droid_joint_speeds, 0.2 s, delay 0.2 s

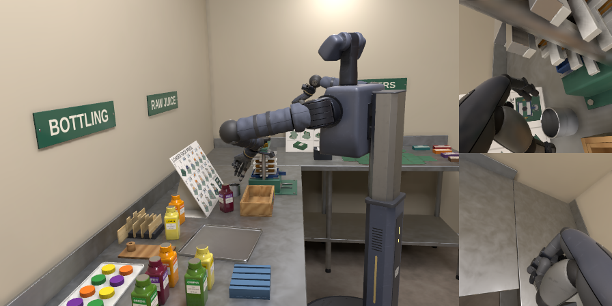R joints 123 79 -111 99 85 -66 20, 540 -450 1167, 0 0 -100, 100 0 0, 0, tips 21 44 81, 17 48 125, 6 44 74, -10 40 66, -22 38 59. L joints 78 30 -105 102 29 -61 47, 572 80 917, 27 33 -90, -77 64 0, 78, tips 15 0 124, 24 -93 126, 6 -93 125, -10 -40 66, -22 -39 59. Torso joints 764. Base. Camera -547 1422 1414, 64 -74 -21, -76 -65 -5

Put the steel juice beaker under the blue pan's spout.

[0.01, 0.00, 0.00, -0.01, 0.01, -0.01, -0.01, 1.00, 0.000, 0.000, 0.000, 0.000, 0.000, 0.000, 0.000, 0.000, 0.000, 0.000, 0.000, 0.000, 0.000, 0.000, 0.000, -0.04, -0.02, -0.15, -0.20, -0.10, 0.22, 0.09, 0.19, 0.000, 0.000, 0.000, 0.000, 0.000, 0.000, 0.000, 0.000, 0.000, 0.000, 0.000, 0.000, 0.000, 0.000, 0.000, -0.005, 0.000, 0.000, 0.00]
